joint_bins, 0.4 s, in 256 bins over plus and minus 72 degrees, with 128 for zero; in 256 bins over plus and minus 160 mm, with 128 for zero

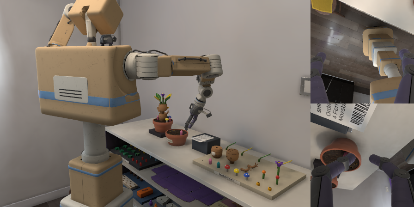R joints 91 41 -111 76 -53 22 -47, 462 -272 139, 4 39 -92, -100 6 -2, 24, tips 0 -20 146, 0 20 147. L joints 152 5 -145 71 -82 71 -142, 403 244 505, 0 0 -100, 0 -100 0, 126, tips 0 75 146, 0 -74 147. Torso joints 589. Base. Camera -841 -809 565, 85 49 -20, 50 -87 -1

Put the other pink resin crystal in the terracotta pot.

130 158 120 142 125 131 100 48 128 128 128 128 128 128 128 128 128 128 128 128 128 255 128 128 128 128 128 128 128 128 128 128
